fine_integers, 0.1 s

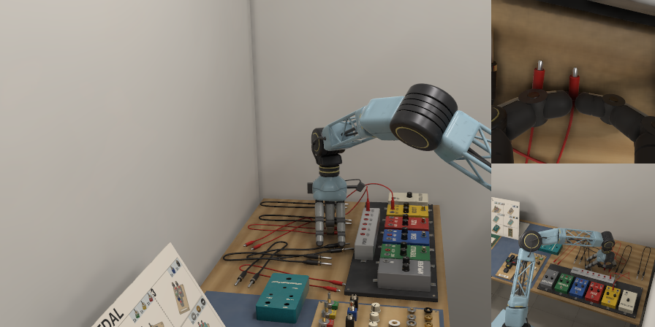R 757 -177 10, -1 5 -100, -30 95 5, 2, tips 0 -13 159, 30 121 160, 0 12 162, -30 125 157. Base. Camera 241 1500 722, 41 -87 -27, -91 -41 -5
75651,-17665,994,4736,-30979,-744,221,0,-1336,15876,3034,12122,16013,0,1215,16168,-3034,12485,15660,0,0,0

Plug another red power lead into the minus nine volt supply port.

75646,-17649,927,4732,-30977,-758,57,0,-1200,15615,3034,11974,16111,0,609,15705,-3034,11882,16163,4,0,1
